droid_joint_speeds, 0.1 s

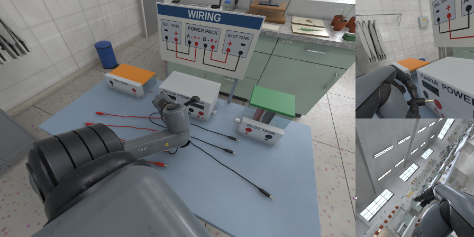R joints 108 82 -61 135 -145 74 -6, 510 -44 569, 71 69 12, 68 -72 12, 96, tips 17 -13 122, 29 106 123, 6 107 125, -18 107 121. L joints -23 40 -9 134 -28 -99 118, 395 452 101, 46 31 -83, 10 -95 -29, 0, tips 16 -33 108, 25 -55 109, 6 -45 64, -14 -43 56. Torso joints 616. Base. Head 49 49. Camera 102 59 568, 43 50 -75, 75 -66 0

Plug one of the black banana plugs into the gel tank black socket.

[-0.02, 0.00, -0.01, 0.02, -0.03, 0.01, 0.02, 0.00, 0.000, 0.000, 0.000, 0.000, 0.000, 0.000, 0.000, 0.000, 0.000, 0.000, 0.000, 0.000, -0.03, -0.03, 0.53, -0.33, 0.28, 0.03, 0.09, 1.00, 0.000, 0.000, 0.000, 0.000, 0.000, 0.000, 0.000, 0.000, 0.000, 0.000, 0.000, 0.000, 0.011, 0.000, 0.000, 0.00, 0.00, 0.00]
